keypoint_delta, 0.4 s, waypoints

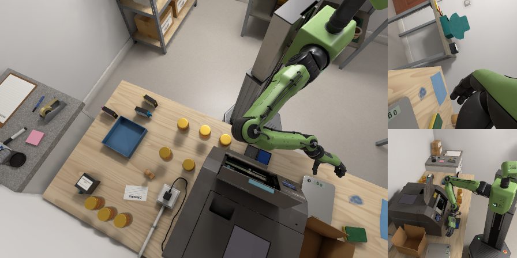R 582 951 142, 19 79 -59, 98 -22 2, 74, tips 15 2 125, 22 91 126, 4 91 125, -13 92 121. Base. Camera 1172, -2 94 35, 100 2 0

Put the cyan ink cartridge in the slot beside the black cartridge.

R499499501505499500496501500t500500500i500499500m500499500r500500500 B436506382
